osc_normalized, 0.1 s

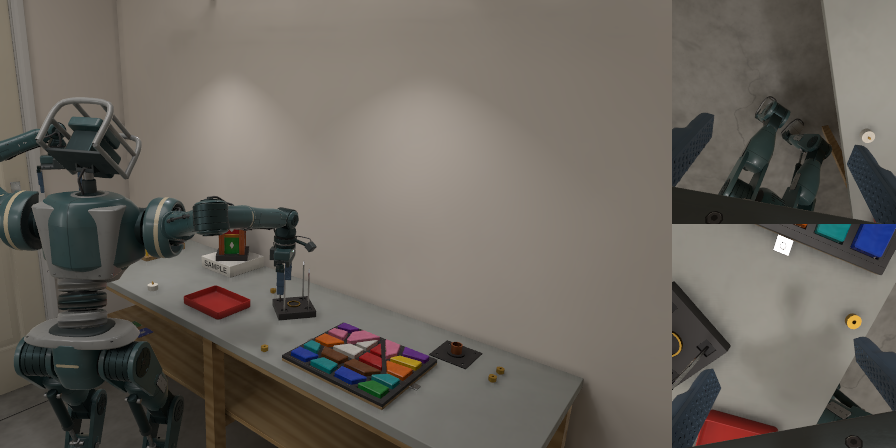R 75 -566 173, 1 1 -100, -100 6 0, 110. L 369 287 374, 0 -1 -100, 46 -89 1, 110. Base. Camera -1375 -762 764, 96 3 -26, 4 -100 4

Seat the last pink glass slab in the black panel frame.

[0.000, 0.000, 0.000, 0.000, 0.000, 0.000, -1.00, 0.000, 0.000, 0.000, 0.000, 0.000, 0.000, -1.00, 0.000, 0.000, 0.000]
